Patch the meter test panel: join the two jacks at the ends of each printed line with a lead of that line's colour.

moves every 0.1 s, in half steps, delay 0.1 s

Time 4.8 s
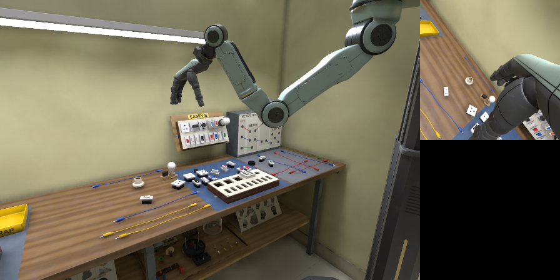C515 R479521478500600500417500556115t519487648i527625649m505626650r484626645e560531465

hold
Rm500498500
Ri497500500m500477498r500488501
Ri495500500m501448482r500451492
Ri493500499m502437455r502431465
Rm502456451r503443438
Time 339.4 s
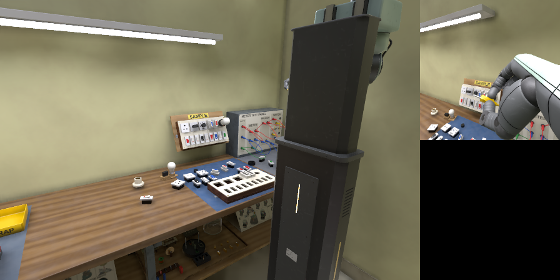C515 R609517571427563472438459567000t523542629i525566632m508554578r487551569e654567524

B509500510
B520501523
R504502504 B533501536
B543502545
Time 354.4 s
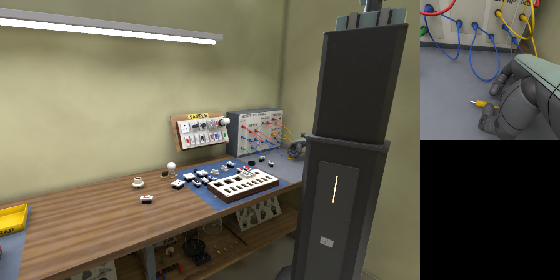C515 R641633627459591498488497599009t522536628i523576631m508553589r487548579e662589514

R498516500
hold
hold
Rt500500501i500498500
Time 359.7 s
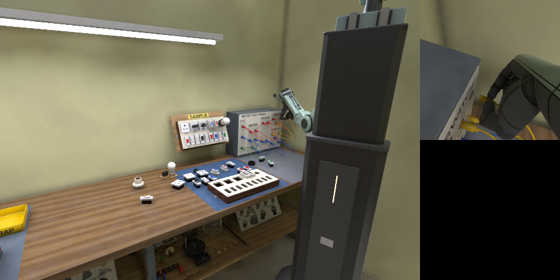C515 R643577681481592533587499550000t523542629i525566631m508554578r487551569e644560566

R496498506
hold
hold
hold
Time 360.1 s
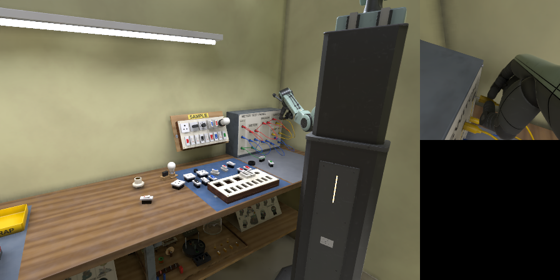C515 R642577682481592533587499550000t523541629i525566631m508554578r487551569e644560567

R500500502506498506500t500506497i501494496m500499502r500499501
R500500502512496507500t501510496i502490494m500499501
R500498502510498506500t502513494i503487492m500500499r500500499
R496498504t502516492i503485490m500501498
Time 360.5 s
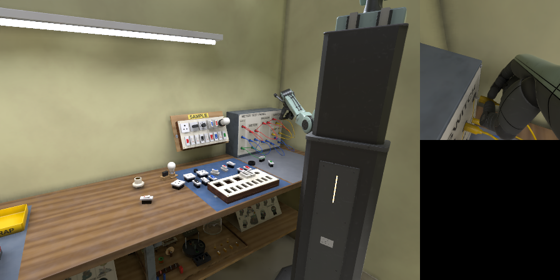C515 R642577682478590538586500551000t523542629i525566631m508553579r487550570e645562565

R494498506502500502500t502518490i503483488m500501498r500501498
R492498506t503520488i502480486
R492498506t504522487i503479485m500500499
R492500510t505525485i505477483
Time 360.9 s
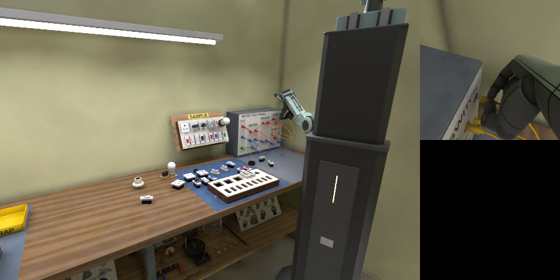C515 R641576683477589539586500551000t522542628i525566631m508554577r487551568e645562564

hold
hold
hold
hold
R492496508
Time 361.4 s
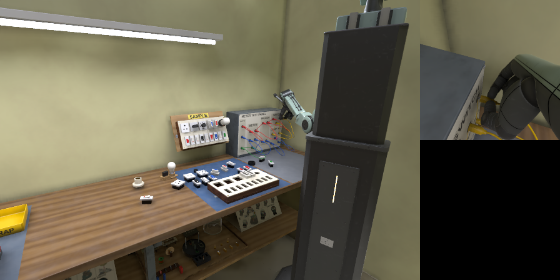C515 R641577683477589539586500552000t522543629i525566631m508554576r487551568e645562565

R488494511
R487494513
R485494515
R485496515
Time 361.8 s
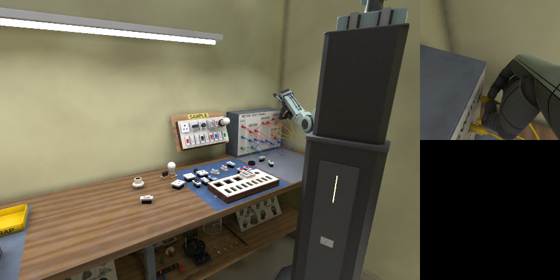C515 R640576684477589539586500551000t520543628i525567632m508554576r487551568e644561566

hold
R490494508
hold
hold
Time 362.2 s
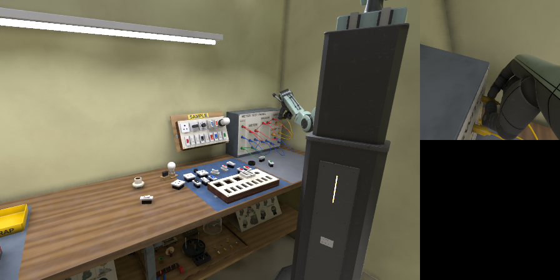C515 R640576685477589539586500551000t520543628i524567632m508554576r487551568e644560566

hold
R496496504t505521488i505478485
R500498500t502510495i502489494
R502500500t500500499i500499500
R502500498t500499500i500501500
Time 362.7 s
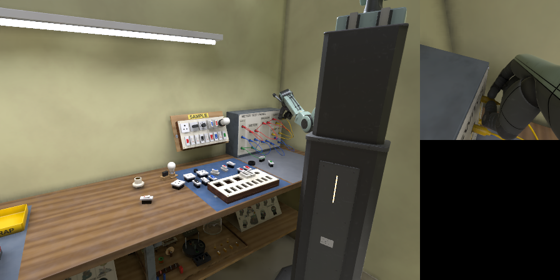C515 R640576685477589539586500551000t520543628i524567632m508554576r487551568e644561565

R502500496t500499500
R504500494t500501500
R509488484t500499500i500500499
R519474467t500495499i500504499
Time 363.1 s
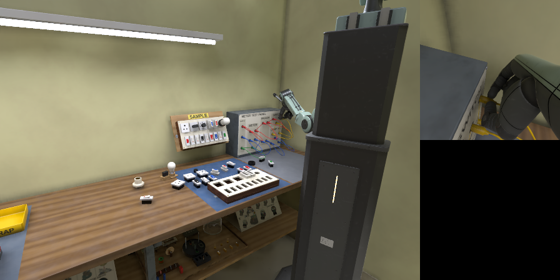C515 R640576684477589539586500552000t520542628i524568632m508554576r487551568e645561565

R519462439500498498500t501492500i499510499m500499505r500498505
R512460415498496496500t501495500i499508499m500500507r500499506
R490478400498492492500t501499501i499504500m500500507r500499506
R465498395498490490500m500500507r500499506
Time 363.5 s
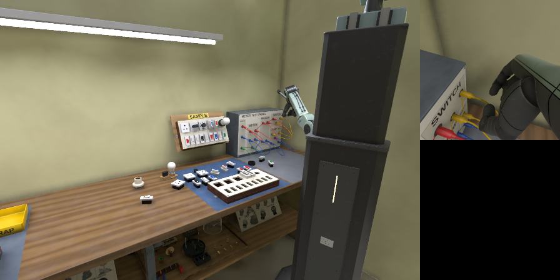C515 R643568669478589539585498553010t521536628i523577631m508553582r487550573e646567559

R449516396495490488500t501501500m500499506r500499505
R441524398495490488500i500499500r500499504
R440528401495490488500m499500502
R438530403495488488500
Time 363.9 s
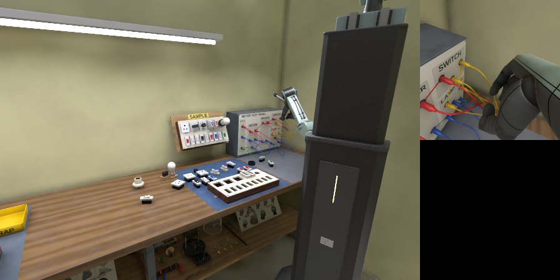C515 R632572646483592536580492559009t522537628i523576631m508552589r487549579e643577544

R438530403495488488500m500500501
R438530403497488488500
R436530401497490488500
R436530401497490488500
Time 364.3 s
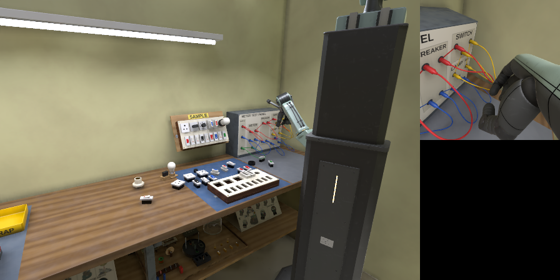C515 R617579622489594533573485567008t522537628i523576631m508552589r487548579e640585524

R438532403497490488500
R438532403497490488500t500498500i500502499
R438530405497490488500t500494500i499505499
R442528412500490490500t500491502i499508500
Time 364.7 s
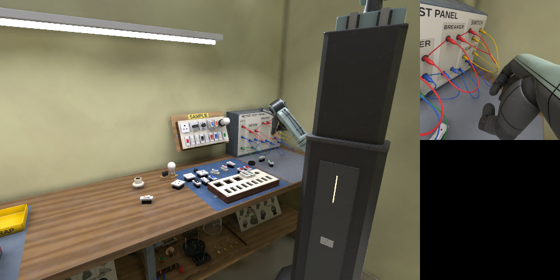C515 R605585604495594532567479571010t522536628i523577630m508552590r487548579e640588513

R453524426500492492500t500489502i499510500
R466516445498494494500t500493501
R481510471498496496500t500496499
hold
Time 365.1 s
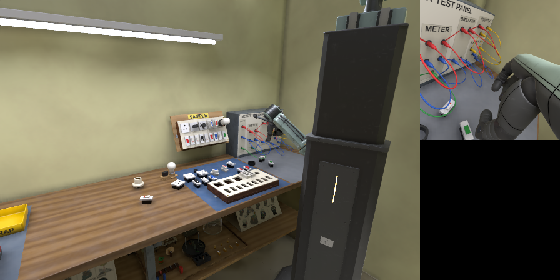C515 R596589590499595532562475574026t522525630i522588630m508552590r487548579e642589506

hold
hold
hold
hold
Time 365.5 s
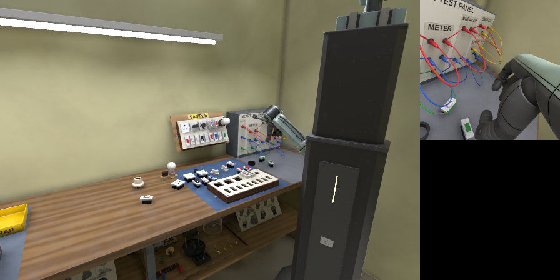C515 R596589589499595532562475575027t522524629i522588630m508552590r487548579e642589505

hold
hold
hold
hold
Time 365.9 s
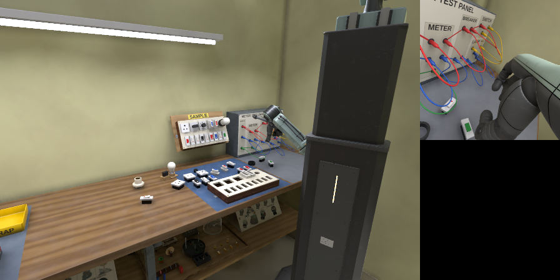C515 R596589589499595532562476575027t522524629i522588630m508552590r487548579e641589505

hold
hold
hold
hold
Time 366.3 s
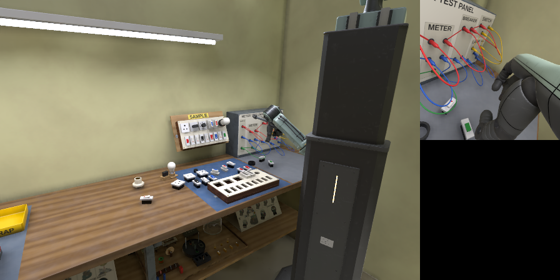C515 R596589589499595532562476575027t522524629i522588630m508552590r487548579e641589505

done
